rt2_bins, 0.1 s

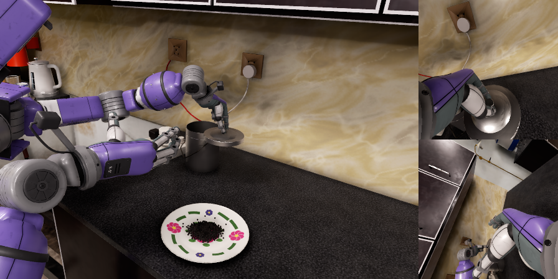R 468 -44 391, 8 99 13, 97 -5 -24, 96, tips 15 -12 123, 21 106 124, 4 106 125, -13 107 122. L 677 406 215, 31 -14 -94, -40 -91 0, 9, tips 15 -29 124, 15 -61 126, 6 -45 62, -10 -42 56. Camera 549 -580 599, 7 91 -40, 100 -6 5

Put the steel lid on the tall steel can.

0 128 128 128 128 128 128 0 128 128 128 128 128 128 128 128 128 128 128 128 120 143 133 128 128 128 255 128 128 128 128 128 128 128 128 128 128 128 128
